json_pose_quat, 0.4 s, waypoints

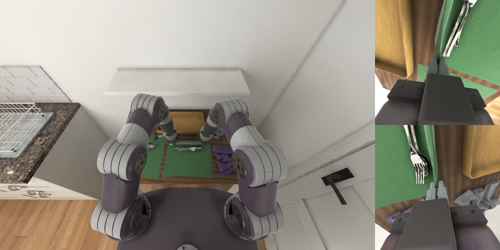R 481 -104 61, 26 0 -97, 97 0 26, 8. L 483 95 62, 24 1 -97, -97 1 -24, 7. Base. Head 0 52. Camera 18 0 838, 61 0 -79, 0 -100 0
{"right": {"position": [0.481, -0.104, 0.061], "rotation": [0.093, 0.699, 0.703, 0.093], "gripper": 0.008}, "left": {"position": [0.483, 0.095, 0.062], "rotation": [0.088, -0.700, 0.704, -0.083], "gripper": 0.007}, "base": [0.000, 0.000, 0.000], "head": [0.001, 0.908]}

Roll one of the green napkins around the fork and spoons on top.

{"right": {"position": [0.473, -0.104, 0.061], "rotation": [0.094, 0.700, 0.702, 0.093], "gripper": 0.006}, "left": {"position": [0.475, 0.097, 0.062], "rotation": [0.096, -0.699, 0.703, -0.091], "gripper": 0.005}}
